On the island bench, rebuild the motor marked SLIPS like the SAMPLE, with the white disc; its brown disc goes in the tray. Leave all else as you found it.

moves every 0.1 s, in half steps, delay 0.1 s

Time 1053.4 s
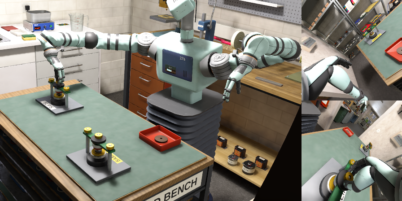C523 R398656660500600501554501416020t512523604i520556605m505556605e423624737 L579620562500600500564500577081t513510603i518411604m503410605e648591627

R501500502500606500500
R501498502498608499500
R501500502498608499500
R501500502500608500500
R501498502500610500500
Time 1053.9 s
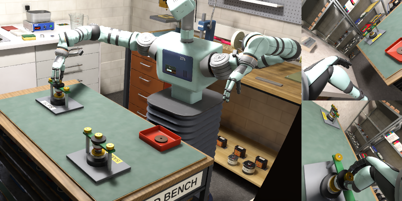C523 R398656660501600501459501409020t511524604i520555605m505557605e425616752 L579621562500600500564500577081t513510603i518411604m503410605e648591627

R501500502499612502500
R501500502501610502500
R499498502502610501500t502512497e497478413
R501498502502610501500
R501498502501602502500
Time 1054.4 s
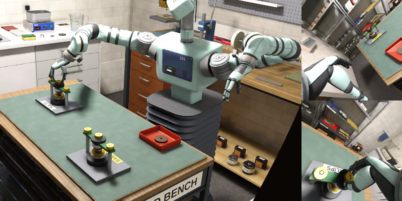C523 R398656659501600499401501489020t512524604i520556605m505557605e424611738 L579621562500600500564500577081t513510603i518411604m503410605e648591627

R501498502501592502500t501509498i499496499m500494498
R501498502502574501500t500503499i500498499m500498499
R501498502502552499500t499499500i500501500m500501500e522460442 Le499502496
R501498504502528501500t499498500i500501500m500501500
Rt499498500i500502500m500502500
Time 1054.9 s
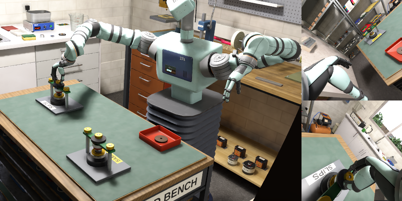C523 R398657659501600499421501561021t513523604i520557605m505558605e428602719 L579620562500600500564500577081t513510603i518411604m503410605e648591627

Rt500498500i500502500m500502500
Rt500495500i500505500m500505500
Rt500495500m500503500
hold
R499496502500496500500t500497500
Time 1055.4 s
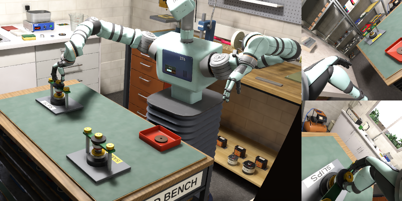C523 R398657660500600500423500564031t512518604i521562605m505562605e429601718 L579620562500600500564500577081t513510603i518411604m503410605e648591627

R499496502500480500500
R501498502500458500500
R501498504500434500500
R501498504500416500500
R500498506498402499500e487524584
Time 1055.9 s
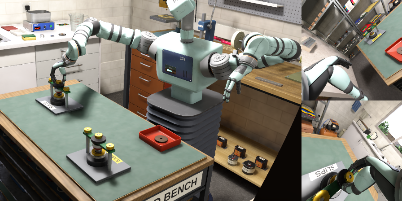C523 R398657659500600500407500538034t512516604i521563605m505563605e426604725 L579621562500600500564500577081t513510603i518411604m503410605e648591627

R498498506499394498500 Le496494499
R499496504501392498500
R501496502498392499500
R501498502498390499500
R499498504498390499500
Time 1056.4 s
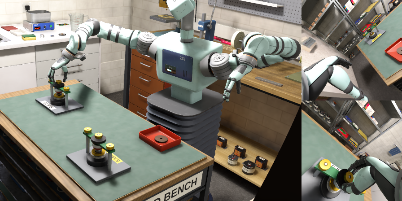C523 R399657660500600501418501443034t512516604i521563605m505563605e425609747 L579620562500600500564500577081t513510603i518411604m503410605e648591628

R497498503497392497500
R498496501499392498500
R498496499499392498500
R498498499498392499500t501502500i499498500m501498500
R500498500498398499500t501504500m500499500
